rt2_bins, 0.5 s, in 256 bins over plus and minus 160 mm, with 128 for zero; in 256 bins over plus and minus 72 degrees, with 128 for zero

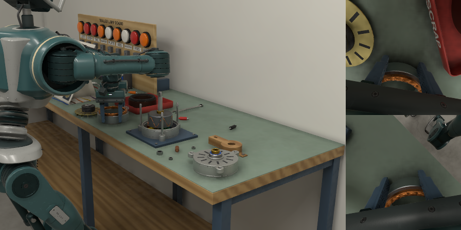R 334 17 876, 0 -1 -100, -82 57 0, 56. L 413 131 877, 1 -1 -100, 81 -59 1, 56. Base. Camera -467 -1500 1412, 56 77 -29, 81 -59 0

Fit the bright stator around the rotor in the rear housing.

0 136 139 126 128 128 128 126 120 117 125 128 128 128 126 128 128 128
